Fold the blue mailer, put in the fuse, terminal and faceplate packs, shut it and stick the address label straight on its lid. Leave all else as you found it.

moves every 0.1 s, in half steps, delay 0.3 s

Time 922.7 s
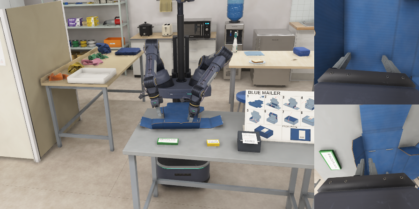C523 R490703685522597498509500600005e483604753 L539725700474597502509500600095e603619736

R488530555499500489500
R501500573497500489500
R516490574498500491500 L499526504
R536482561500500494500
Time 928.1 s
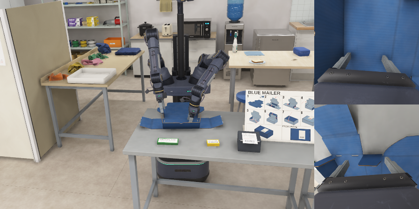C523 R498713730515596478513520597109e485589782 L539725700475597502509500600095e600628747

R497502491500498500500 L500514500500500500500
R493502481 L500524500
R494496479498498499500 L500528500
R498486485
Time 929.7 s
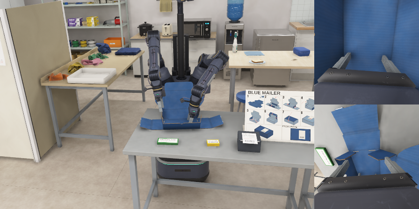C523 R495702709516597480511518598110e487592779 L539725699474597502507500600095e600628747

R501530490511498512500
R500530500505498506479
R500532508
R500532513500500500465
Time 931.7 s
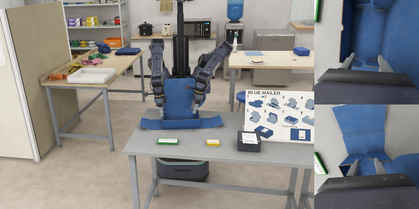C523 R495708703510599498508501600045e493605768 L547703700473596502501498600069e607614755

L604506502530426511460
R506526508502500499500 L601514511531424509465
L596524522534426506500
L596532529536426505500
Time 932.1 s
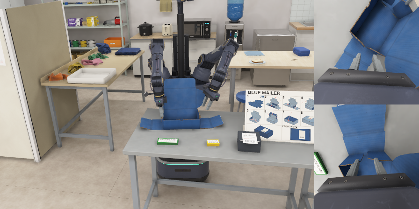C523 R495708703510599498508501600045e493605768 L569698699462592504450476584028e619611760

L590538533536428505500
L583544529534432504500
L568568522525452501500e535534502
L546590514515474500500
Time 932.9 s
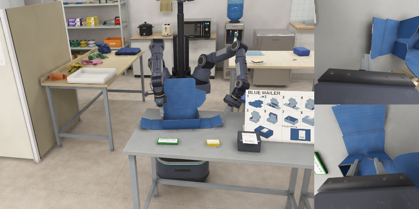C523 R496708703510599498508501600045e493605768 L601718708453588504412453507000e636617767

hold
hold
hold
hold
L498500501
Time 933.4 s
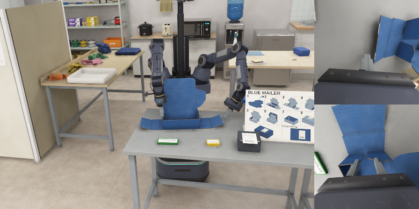C523 R496708703510599498508501600045e493605768 L602721708453588504412453507000e637620766

L496500501
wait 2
R502528507
hold
R501522504 L498504506500498500500
R499514502 L496514513500494500500
R500508500502498501514 L493518517500492500500
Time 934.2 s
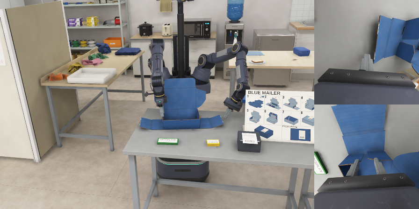C523 R496708703510599498508501600045e493605768 L601721708453588504412453507000e636620766

R501504496500492500500 L491514510
R502502494500492500500 L488506505
R502502494 L485500502
R501508496500498500500 L483496501499500502500
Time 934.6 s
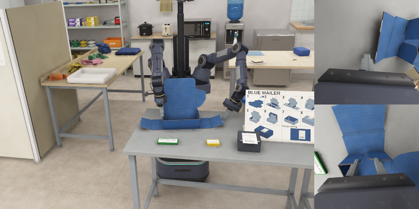C523 R496708703510599499507500600047e493605768 L600724710453588502412453504000e637620766

L485494502501500504500
L487484502500500508500
L487468502501500511500
L484458504
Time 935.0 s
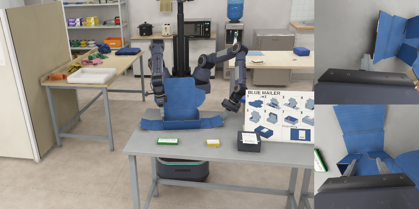C523 R496707701510599499504500600059e493605768 L598724710452588502412452503000e637620766

L476454503505502504500
L465454504510506501500
L458454502515508500500
L453454503517512499500
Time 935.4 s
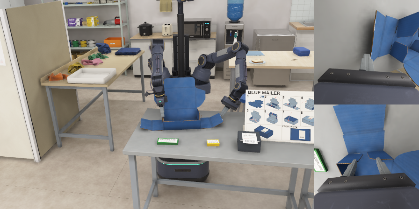C523 R496707701510599499504500600059e493605767 L595718710448585502415447503000e638618767

L453454503519512499500
L451456504519512499520
L444456504521512500500
L443460504521514500540
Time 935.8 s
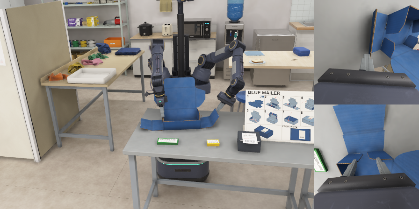C523 R496707701510599499504500600059e493605767 L587708710448584515415447503000e632615765

L445470502521514500540
L453482503519512499540
L462490503519512499537
L463498504516510501526
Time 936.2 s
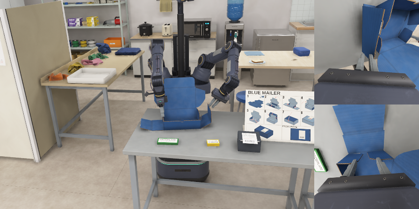C523 R496707701510599499504500600059e493605767 L577700711451581532415447503020e624615760

L455506503515508500500
R499510504500500500489 L446516505509506498500
R499514504 L440524505
R499518504 L438530505500500500496
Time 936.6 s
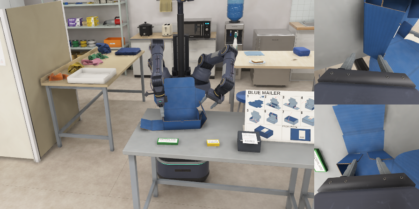C523 R496707701510599499504501600059e493605768 L570698711454577544415447503068e616621754

R499520502 L438536505500500500500
R499522504 L451538504500500500495
R499528504 L470540504
R499530504 L489536503499500498497
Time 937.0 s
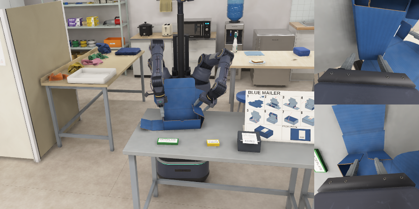C523 R496707701510599499504501600047e493605767 L557703711455575549415447503068e609626750

L498536501500500494500
L498532501499500489500
L498526499499500483500
L498520499498500472490
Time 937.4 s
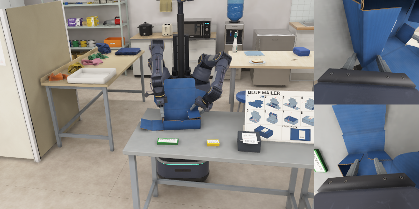C523 R496708701510599498504501600046e493606767 L551710712455575549415448503060e604630747

L500520500499500456500
L502520501498500445490
L508522500497500441490
L515526500496500449490
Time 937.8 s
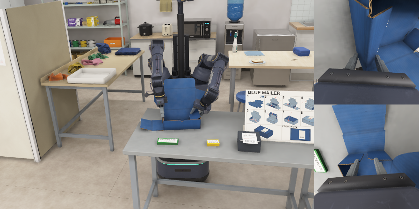C523 R496708701510599498504501600046e493606767 L552715712467581548408460503052e600631746

L521530500497500462490
R501528504 L527532500497500474490
L531532501499498483490
R501528504 L532532499
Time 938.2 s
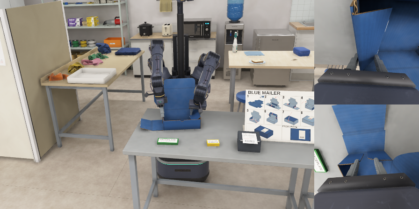C523 R496708701511599498504501600046e493606767 L551715712494588548401491504046e586629747

L532530499499500489490
L532530499499500489490
L532528499499500489490
hold
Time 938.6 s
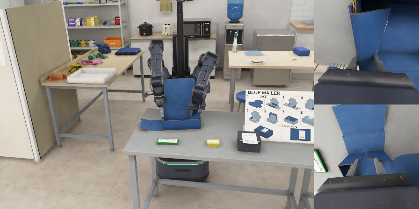C523 R496708701511599498504501600045e493606767 L552715712498588548400495504043e583629747

hold
L522528502
L522532502498500491490
L520538502
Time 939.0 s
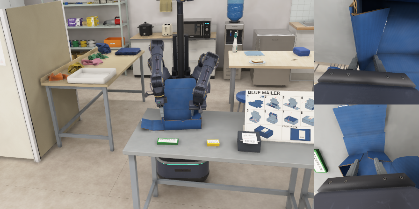C523 R496708701511599498504501600046e493606767 L553716711499588547400496504041e583629747

L520542504500500494490
L519548506500500494490
L517554505500500492490
L517560507500500492490
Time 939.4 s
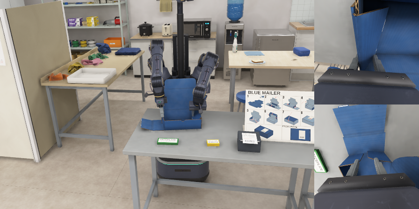C523 R496708701510599498504502600046e493606767 L554717711499588547400497504037e583629747

L517562507500500492490
L514562508500500494490
L514558510
L517558511500502492490
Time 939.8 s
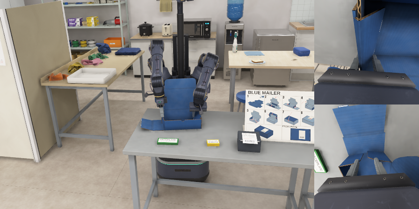C523 R496708701510599498504501600046e493607766 L554719711499588547400497504033e583631746

R501502496 L501502496500500500490
R501502496500500500500 L501500496502500501490
L502502499501500498490
R501504502 L503504505502500494490
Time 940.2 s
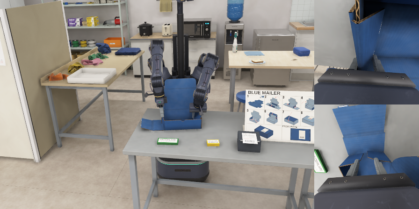C523 R496708701510599499504501600046e493607766 L554720711498589546400496503035e584632746

L503502505502500494490
L503502505501500496490
L501502504
R502502501494500500500
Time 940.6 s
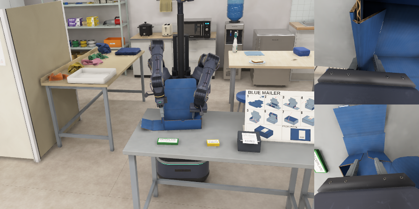C523 R496708700510599499504501600048e493606767 L554720710497588547400495503038e584631746

R501496496483500501540
R502494494481500501500
R502494492487500500500 L499502504500500500490
R503500490
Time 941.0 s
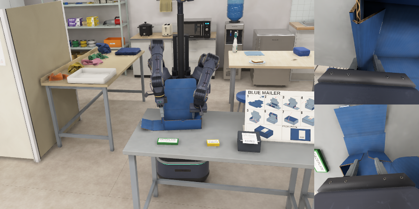C523 R496708700510599496504503600048e493606767 L554720710498589546400496503036e584631746

R503500488502500501500 L499502504502500501519
R504508495 L499500502501500496500
R502514499504498499508 L500500500503498490500
R503518505 L496498499503496490500
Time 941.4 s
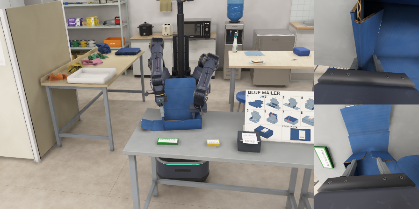C523 R496706698510599489504511599069e493603769 L554720710498589546400496503033e584631746

R500520506502500501488 L498500501
R502520509502500501500 L498500501501498498500
R503518509504500499492
R505520512506500500500
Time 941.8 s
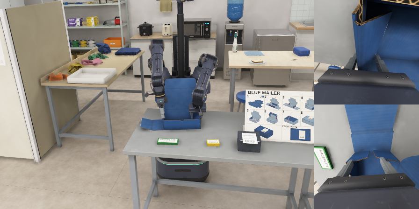C523 R497707697510599492503508600083e493605767 L554720710502588547400501503053e581632746

R505522510506500500493 L499500502
R505524512508500500500
R504524507509500498500
R504524507
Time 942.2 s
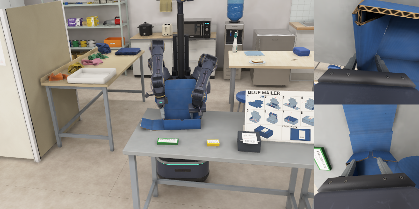C523 R497708698510599495503505600060e494607767 L553720710502588548400502502053e581632746

R504526507 L500500500500500500481
L504500501
L510502501500500500467
R504526507506498500500 L515502500
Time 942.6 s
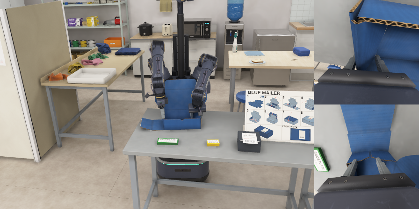C523 R497709698510599497503503600058e494608766 L553720710502588548400501502053e580633746

L519504499501500498490
L513504500500500500490
L515504500500500500490
L515504500501498498490
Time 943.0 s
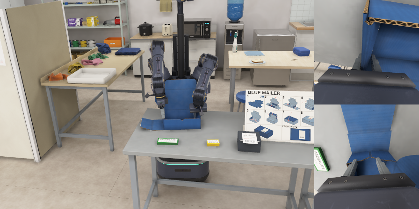C523 R497709698510599497503503600058e494608766 L556720710502588547400502502022e581632746

L515502500501498498488
hold
hold
hold
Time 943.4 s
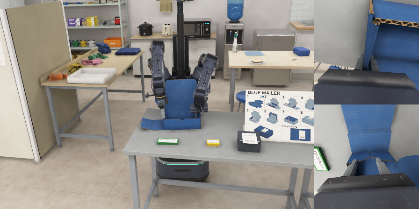C523 R498709698510599497503503600058e494608766 L557720710503588547400501503014e582632746

hold
hold
hold
hold
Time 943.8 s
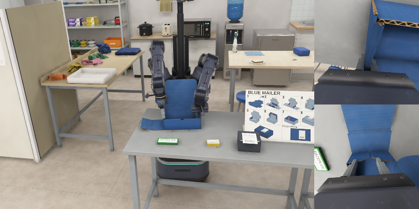C523 R498709698510599497503503600058e494608766 L557720710502588547400501503011e583632746

hold
hold
hold
hold
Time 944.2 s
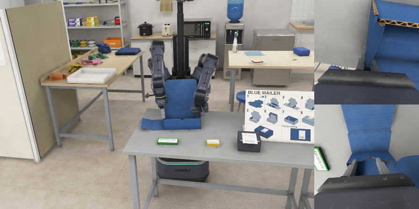C523 R498709698510599497503503600058e494608766 L557720710502588547400501503010e583632746

hold
hold
hold
L504502501
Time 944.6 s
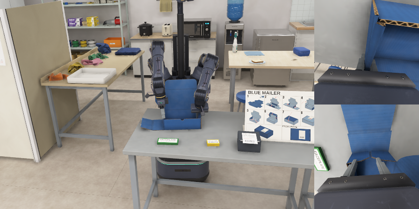C523 R498709698510599497503503600058e494608766 L557720710502588547400501503010e583632746

L501504502
L501510502
L501516504
L501524504
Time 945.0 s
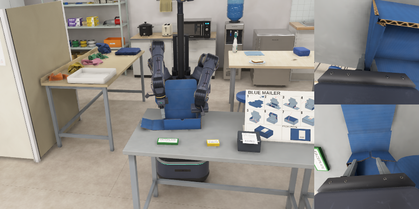C523 R498709698510599497503503600058e494608766 L557720710502588547400501503010e583632746

L502530507
L502536507
L502540509
L503542511
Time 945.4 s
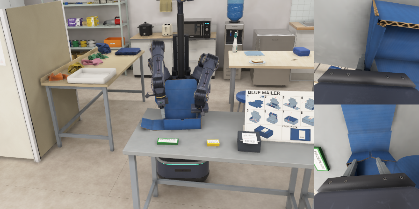C523 R498709698510599497503503600058e494608765 L558721710503589546400501503010e583632746

L502542515
L503540518
R502524509 L503540520
R502510509
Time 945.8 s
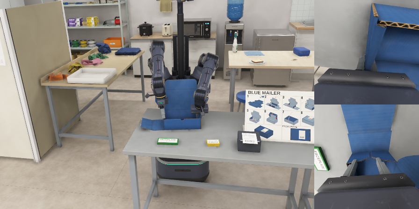C523 R498709698510599496503503600058e494608765 L558723709502591541400501503009e583631746

R497490510505496497460 L502536521
R476468512500480485460 L502526521
R449450510493462475460 L503518520
R435458508487444473500 L502516521
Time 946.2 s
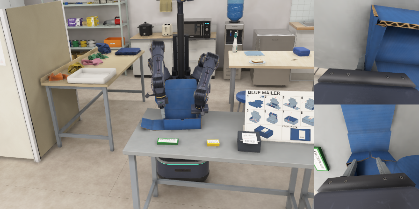C523 R498708698510599498502502600059e494608765 L558723709502592540400501503009e583630747

R435478508482434478500
R433494507478428483460 L503516520
R430500510475426484465
R431506515475426486500
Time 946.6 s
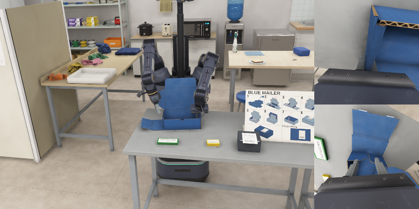C523 R488701700526597498474509596042e480605769 L557723709502592540400501503009e584629747

R432512524472430488500
R431520534469428491500
R434524541469430491500
R436530539467428492500
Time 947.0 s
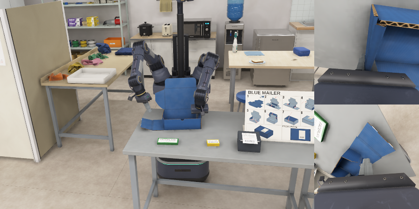C523 R474701702538593498432529568000e463608771 L557723709502591541400501503009e584629747

R442536535469434493500
R452562527476452495500
R466582517488476497500
R483572509
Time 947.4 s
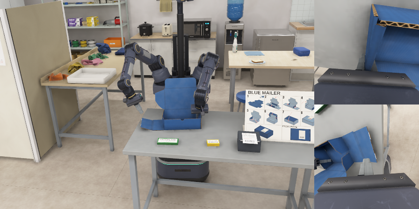C523 R460707709545589498413544520000e449612775 L557723709502591541400501503009e584629747

R495538503
R502514501
hold
hold
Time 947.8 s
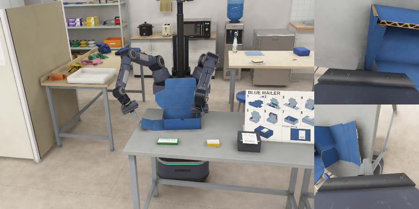C523 R454720713547588498412547502000e441622775 L557723709502591541400501503009e584629747

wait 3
R504498501
hold
R504498501
hold
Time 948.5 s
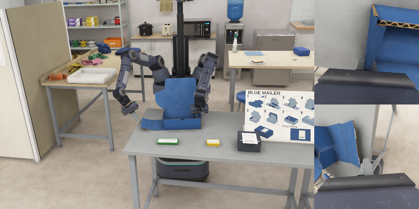C523 R454721712547588498412547502000e441623775 L557723709502591541400501503009e584629747

R502498501
L503520518
L503526518
L503534518
L503536518
L503540520
